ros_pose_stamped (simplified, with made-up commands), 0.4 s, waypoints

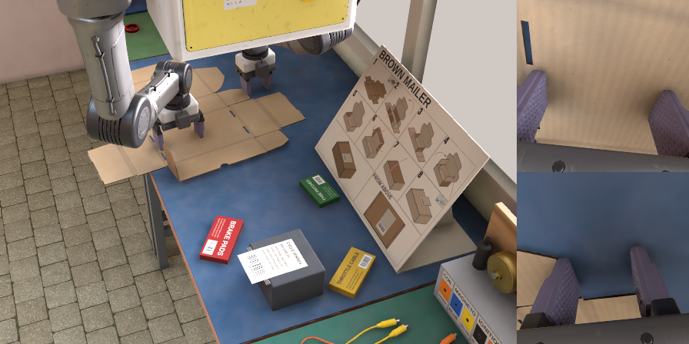R 511 -199 874, 1 -3 -100, 13 -99 3, 49. L 369 57 875, 0 0 -100, 13 -99 0, 94. Base. Camera -942 333 1916, 71 -26 -66, -35 -94 0
right_pose: {position: {x: 0.5106, y: -0.1987, z: 0.8741}, orientation: {x: 0.998, y: 0.067, z: 0.002, w: 0.016}}
right_gripper: {position: 0.0491}
left_pose: {position: {x: 0.3688, y: 0.0569, z: 0.8748}, orientation: {x: -0.998, y: -0.066, z: 0.001, w: 0.000}}
left_gripper: {position: 0.0936}
base: {forward: 0.0000, left: 0.0000, turn_left: 0.000}

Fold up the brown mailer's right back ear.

right_pose: {position: {x: 0.5085, y: -0.1868, z: 0.8995}, orientation: {x: 0.998, y: 0.067, z: -0.001, w: 0.011}}
right_gripper: {position: 0.0504}
left_pose: {position: {x: 0.3681, y: 0.0574, z: 0.8649}, orientation: {x: -0.998, y: -0.065, z: 0.000, w: 0.000}}
base: {forward: -0.0001, left: 0.0000, turn_left: 0.000}
